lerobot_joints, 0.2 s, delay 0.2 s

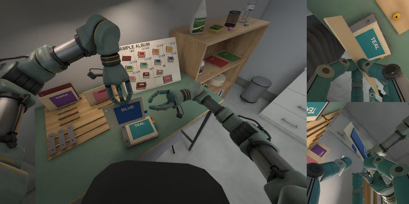R joints 53 22 -55 70 -68 95 50, 471 29 152, -43 90 0, -23 -11 97, 22, tips 0 -19 147, 16 9 147, -16 9 147. L joints 89 35 -70 104 -122 136 49, 427 143 211, -23 -11 -97, 87 42 -26, 0, tips 0 8 147, 6 -5 146, -6 -5 146. Torso joints 404. Base. Camera 107 5 559, 68 4 -73, 5 -100 0
{"right_j1.pos": 53.1, "right_j2.pos": 21.8, "right_j3.pos": -54.9, "right_j4.pos": 70.0, "right_j5.pos": -67.8, "right_j6.pos": 95.3, "right_j7.pos": 50.4, "right_grip.pos": 15, "right_thumb_x.pos": 0.0, "right_thumb_y.pos": -19.3, "right_thumb_z.pos": 147.0, "right_index_x.pos": 16.4, "right_index_y.pos": 9.4, "right_index_z.pos": 146.8, "right_middle_x.pos": -16.3, "right_middle_y.pos": 9.2, "right_middle_z.pos": 146.9, "left_j1.pos": 88.7, "left_j2.pos": 35.2, "left_j3.pos": -70.2, "left_j4.pos": 104.2, "left_j5.pos": -121.8, "left_j6.pos": 135.8, "left_j7.pos": 49.0, "left_grip.pos": 0, "left_thumb_x.pos": 0.0, "left_thumb_y.pos": 7.7, "left_thumb_z.pos": 146.8, "left_index_x.pos": 5.7, "left_index_y.pos": -4.6, "left_index_z.pos": 146.0, "left_middle_x.pos": -5.5, "left_middle_y.pos": -4.7, "left_middle_z.pos": 146.1, "t1.pos": 404.3, "forward.pos": 0.0, "left.pos": 0.0, "turn_left.pos": 0.0}

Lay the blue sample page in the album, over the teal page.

{"right_j1.pos": 52.4, "right_j2.pos": 21.3, "right_j3.pos": -54.7, "right_j4.pos": 72.9, "right_j5.pos": -67.8, "right_j6.pos": 92.1, "right_j7.pos": 54.0, "right_grip.pos": 15, "right_thumb_x.pos": 0.0, "right_thumb_y.pos": -19.6, "right_thumb_z.pos": 146.9, "right_index_x.pos": 16.0, "right_index_y.pos": 9.5, "right_index_z.pos": 146.8, "right_middle_x.pos": -16.4, "right_middle_y.pos": 9.4, "right_middle_z.pos": 146.9, "left_j1.pos": 88.7, "left_j2.pos": 35.3, "left_j3.pos": -70.3, "left_j4.pos": 104.2, "left_j5.pos": -121.8, "left_j6.pos": 135.8, "left_j7.pos": 49.0, "left_grip.pos": 14, "left_thumb_x.pos": 0.0, "left_thumb_y.pos": -14.4, "left_thumb_z.pos": 132.7, "left_index_x.pos": -18.3, "left_index_y.pos": 10.4, "left_index_z.pos": 126.0, "left_middle_x.pos": 17.5, "left_middle_y.pos": 10.4, "left_middle_z.pos": 126.1, "t1.pos": 404.3, "forward.pos": -0.1, "left.pos": 0.0, "turn_left.pos": 0.0}
